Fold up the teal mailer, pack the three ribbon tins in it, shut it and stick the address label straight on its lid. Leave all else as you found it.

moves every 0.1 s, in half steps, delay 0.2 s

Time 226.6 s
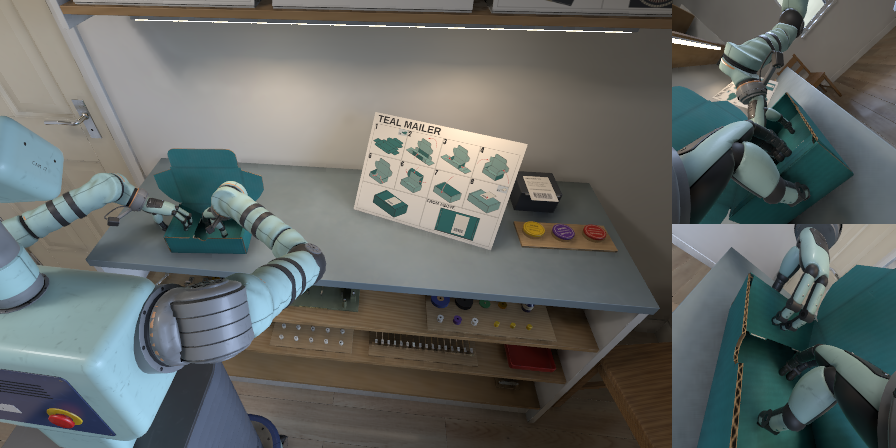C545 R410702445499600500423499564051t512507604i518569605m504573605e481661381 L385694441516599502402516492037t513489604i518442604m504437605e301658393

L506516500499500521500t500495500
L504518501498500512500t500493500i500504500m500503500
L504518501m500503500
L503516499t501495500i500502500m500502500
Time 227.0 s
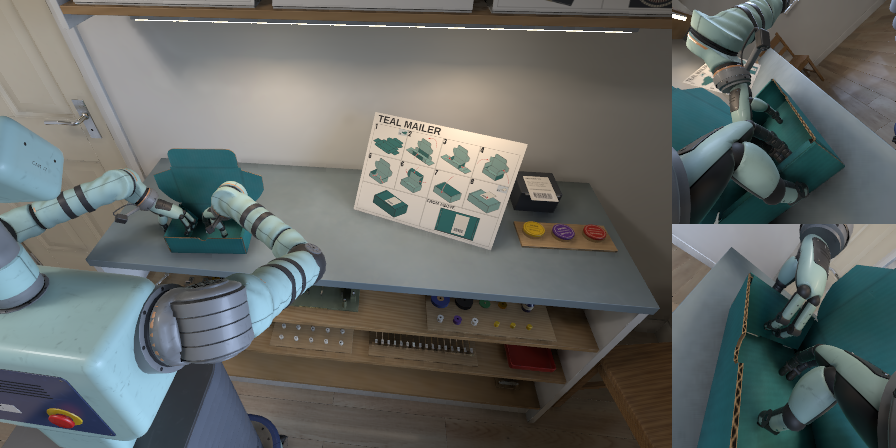C545 R410702445499600500423499564051t512507604i518569605m504573605e481661381 L385697441501600500400501492032t513488604i518446604m504441605e304654397

L503510499t501496499i500500501
Lt501497499i500499500m500499500
Lt501498500
hold
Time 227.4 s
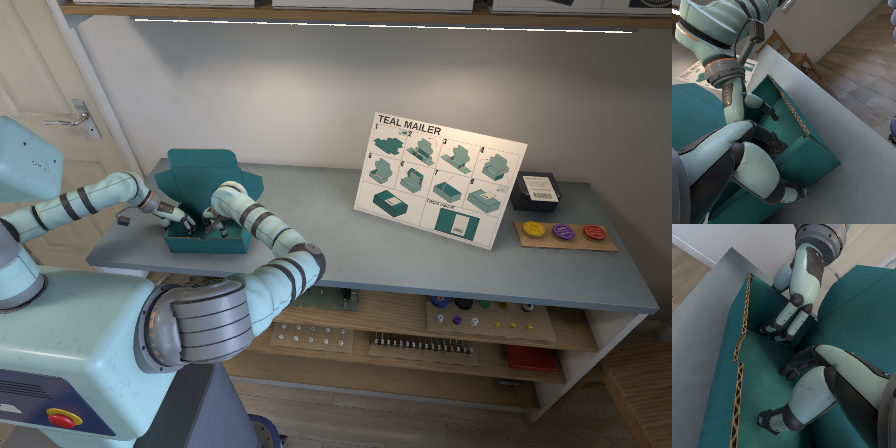C545 R410702445499600500423499564051t512507604i518569605m504573605e481661381 L385699441500600500400500492031t512488604i518446605m504443605e305655397

Lt501498500
Lt501498500
L502502501t501494500i500502500m500501500
L498504499t502480497i499510498m500505499
L496504499t502478496i499511497m500506498
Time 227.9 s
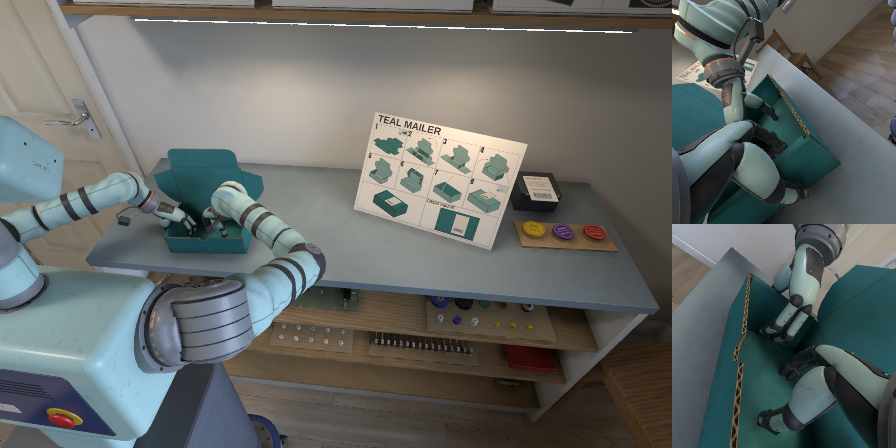C545 R410702445499600500423499564051t512507604i518569605m504573605e481661381 L385699441500600500400500492033t512489604i518445605m504442605e305655397

L496504500t502478495i499513496m500507498
L498504499t502478495i500513496m500506499
L496502500500502494500i500514495m500506499
L494502500500500487500t503478494i500515494m500507498
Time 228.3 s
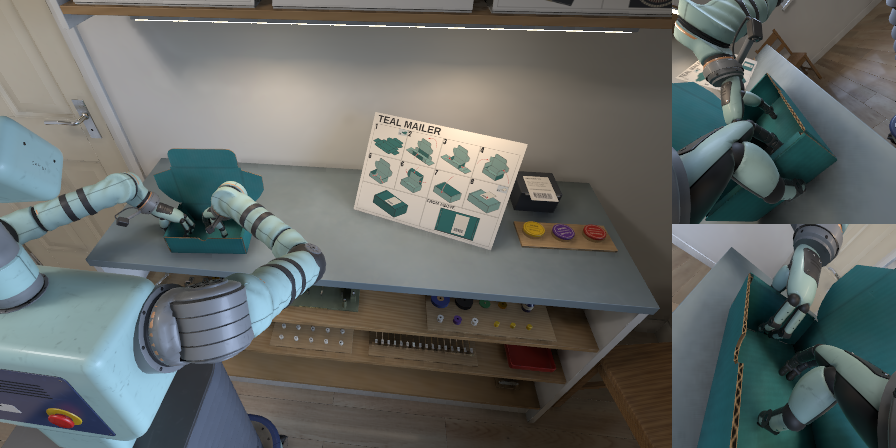C545 R410702445499600501423499564051t512507604i518569605m504573605e481661381 L384700441500600500400500492023t512483604i517449604m504446604e304655397

L492500499501500481500t503476493i499517493m500508497
L489498500501500475500t503476493i499518493m500509497
L487498500502500471500i499519492m501510496
L487496500501500473500t503477493i500521491m501511495
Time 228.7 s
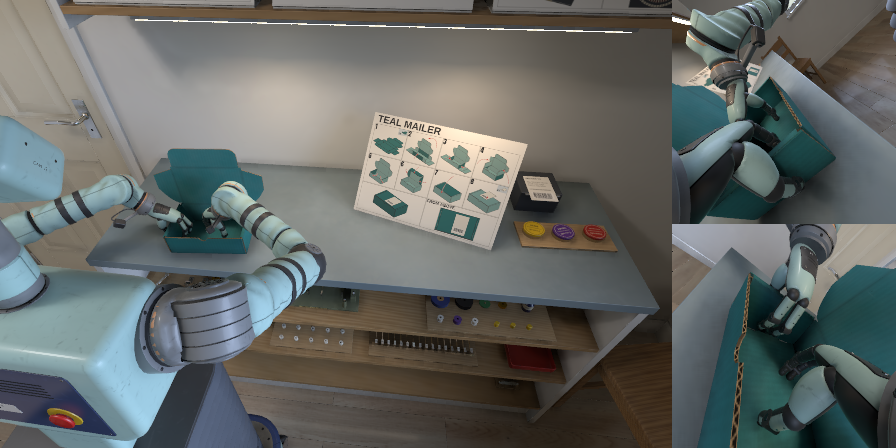C545 R410702445499600500423499563051t513508604i518569605m504573605e481661381 L383700440511599501401511492020t512480604i517448605m503446605e301659392

L489494500501500479500i500523490m501513494
L491492501503498486500
L496490500501498498500t504477491i502523489m500512495
L500488500498500510500t503477491i500518491m500507498
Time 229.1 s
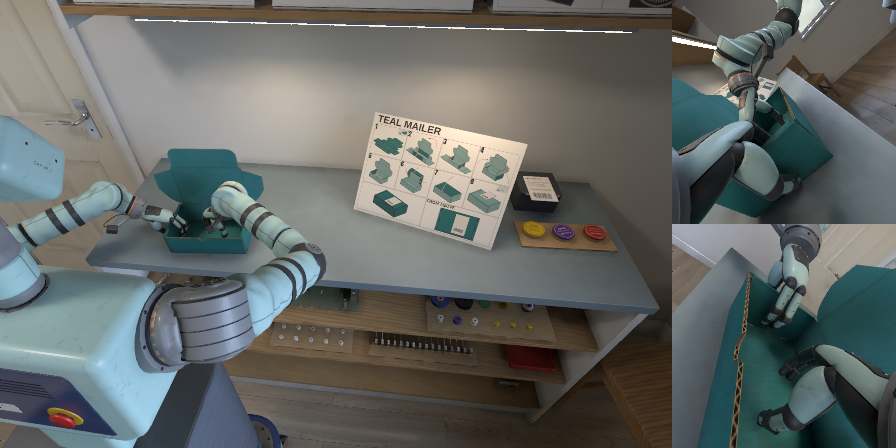C545 R410702445499600500423499563051t513507604i518569605m504573605e482661381 L381699440527596502404527493009t512473603i515454604m504451603e298663387

L502488501498500516500t504476490i500519491m500508498
L500488500500500517500t504474489i499521490m500509497
L500488500500500511500t504472487i498523489m500511496
Lt504471486i498525487m501513495
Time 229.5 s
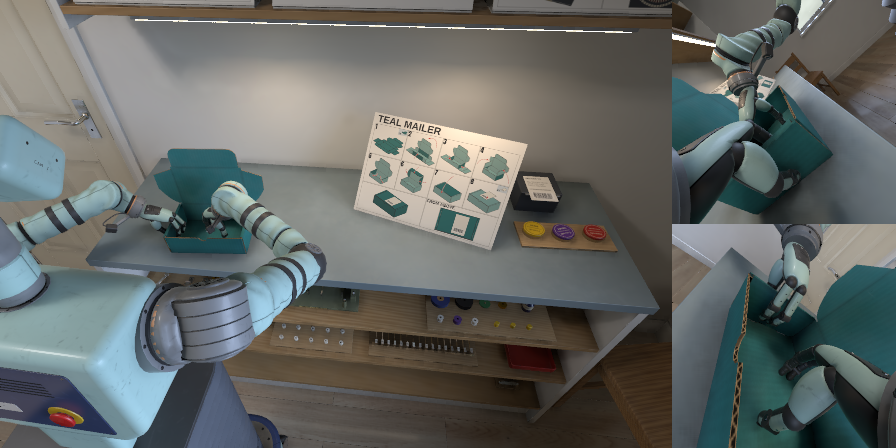C545 R410702445499600500423499563051t513507604i518569605m504573605e482661381 L381699440519598501402519492005t513472603i517456604m504454604e299660390

Lt504470485i498525486m502513494
Lt505468484i498525485
L496492500t505467482m503512492
L494496500500504494500t504472487i498520489m503510494
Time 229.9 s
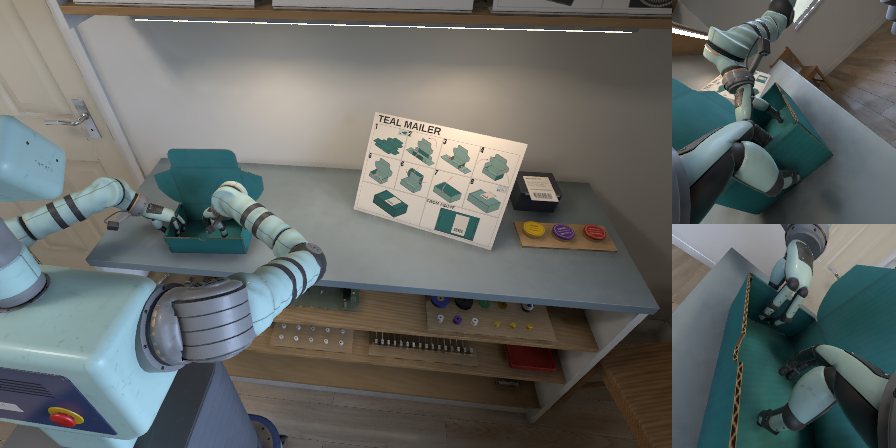C545 R410702445499600500423499563051t513507604i518569605m504573605e482661381 L381699440516599501402516492004t512473604i517458605m501456605e299659391

L492502499500506487500t503479492i499516492m503508495
L492508499501504479500t502484494i499513494m503507496
L489514500501502473500t502487496i499511495m503506497
L492518499501500479500t501490497i500510496m502506497
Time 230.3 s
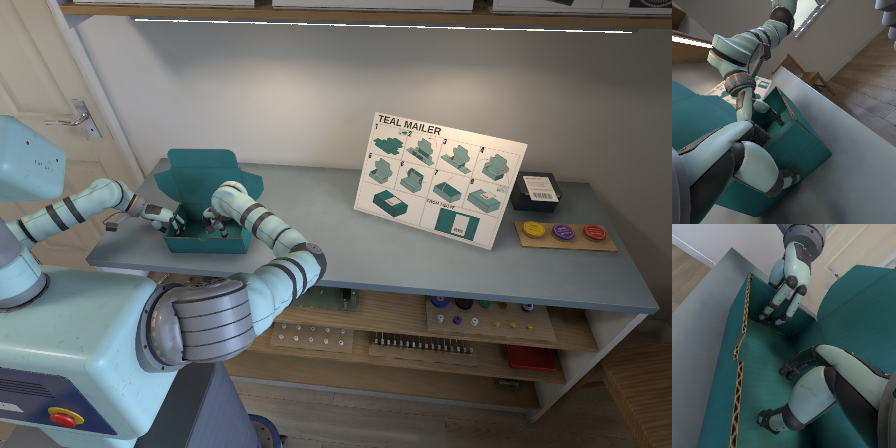C545 R410702445499600500423499563051t513508604i518570605m504573605e481661381 L381699440522598501403522495004t512473604i517457605m501455604e299660390

L494522500i500510496m501504499
L494526500498500499500t501491498i500509497
L496528500499500502500t501492498i499508497m500503499
L496528500499500502500
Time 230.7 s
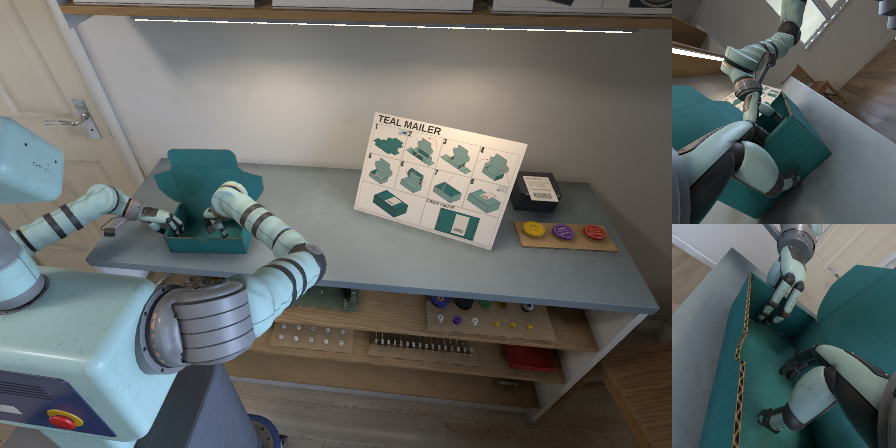C545 R410702445499600500423499564051t512509604i518571605m504575605e481661381 L381700440531595502405531496005t512473603i518456606m504454605e299664386

Lt502493498i499508497
Lm500503499
Lt502494499i499507497
L496514500t501495499i499505498m500502499
L500506500t500498500i500502500m500501500
L503496499500500500500t500501500i500499500m500499500
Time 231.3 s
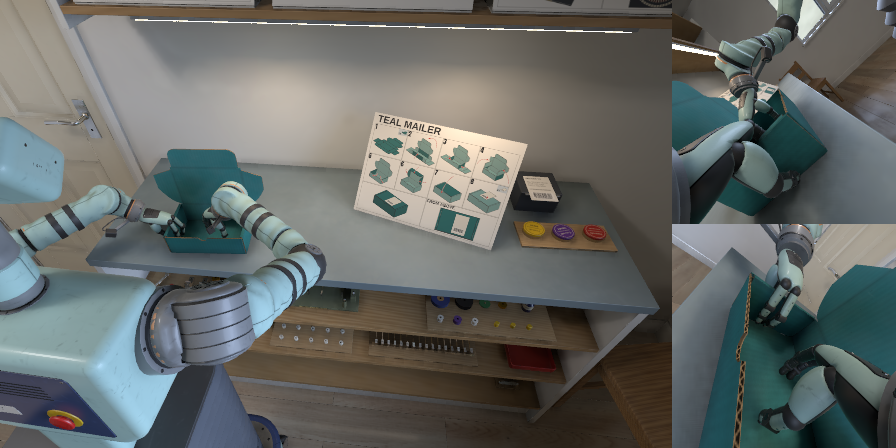C545 R410702445499600501423499564051t512509604i518571605m504574605e481661381 L381701440529596502404529495006t511473603i518456606m503454605e299665386

L504494500t500501500i500499500
L503490499t501501499i500499499m500498499
L500482500t501501500i500497500m500497500
L500472500500500500500t501504500i500491499m500492500
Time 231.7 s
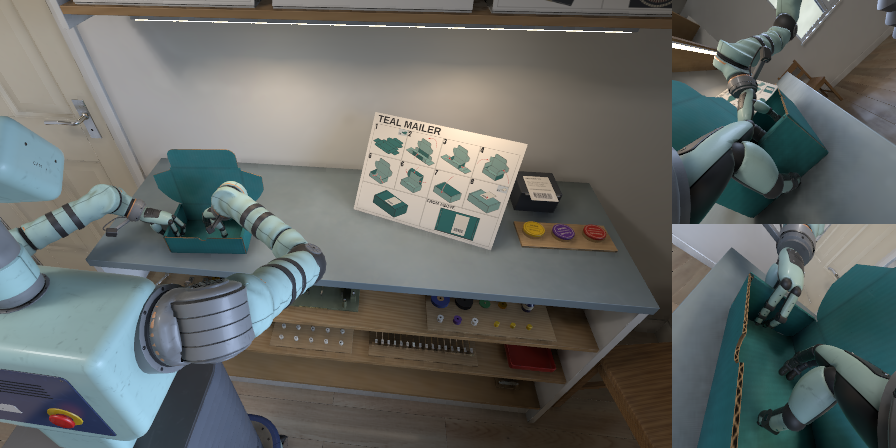C545 R410702445499600500423499563051t513507604i518569605m504573605e481661381 L382701440528596502404528495010t511476604i518455606m503453605e299664387

L500462500500502513500t501511500i500480498m500486500
L500456500499504527500t501518500i500475496m500483500
L501450503498506535500t501519500i500477498m500481500
L495448502498506535500t501517500i500482500m500482500
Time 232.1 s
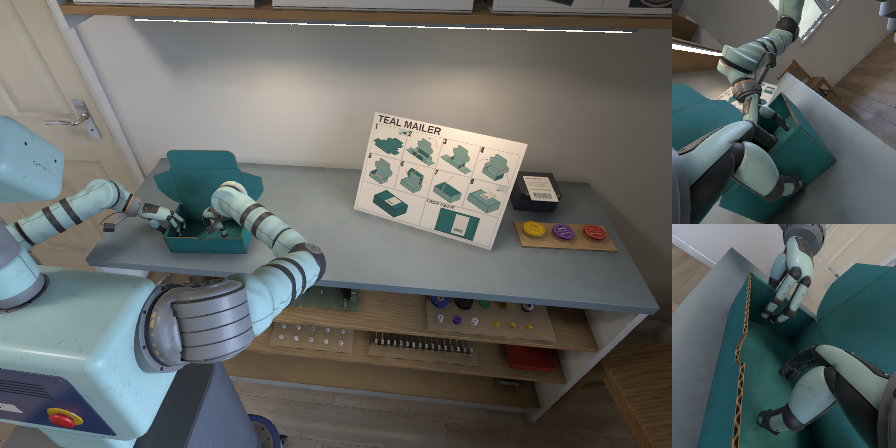C545 R410702445499600501423499563051t512507604i518569605m504573605e482661381 L381694440521598502402521496026t512483604i518444606m503444605e298657392

L470452502500504523500t500510500i500491501
L446462501t500503500
L459484502499500502500t500499500
L485510501
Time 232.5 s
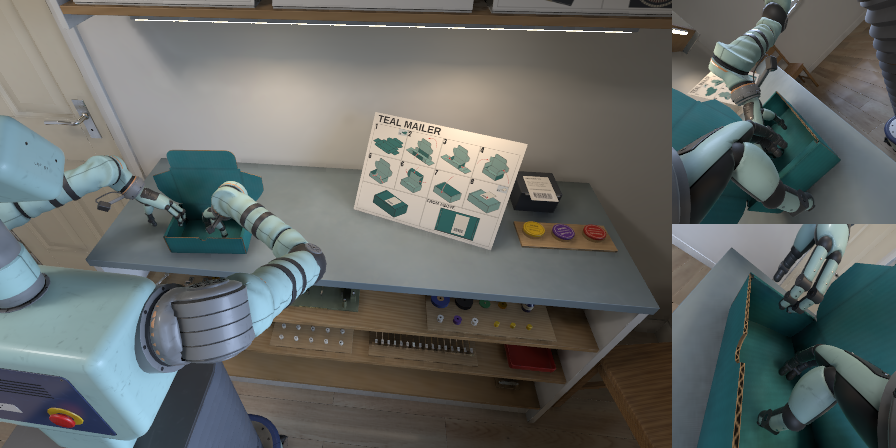C545 R410702445499600500423499563051t513507604i518569605m504573605e481661381 L376684440501600501400501499065t513501604i518423605m503424605e295645396

L501524503
L504524501
L502514501
L497506501m500499501
